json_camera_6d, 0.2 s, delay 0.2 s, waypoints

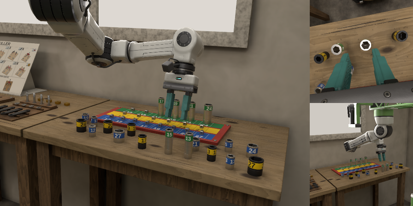R 64 36 915, -16 99 0, -90 -14 40, 39. Base. Camera 356, 4 -97 -24
{"arm": {"position": [0.064, 0.036, 0.915], "rotation": [-0.398, -0.066, -0.915, -0.904, -0.140, 0.403], "gripper": 0.039}, "base": [0.000, 0.000, 0.000]}

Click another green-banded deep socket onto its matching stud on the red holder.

{"arm": {"position": [0.044, 0.078, 0.911], "rotation": [-0.422, 0.164, -0.892, -0.905, -0.138, 0.402], "gripper": 0.039}, "base": [0.000, 0.000, -0.001]}
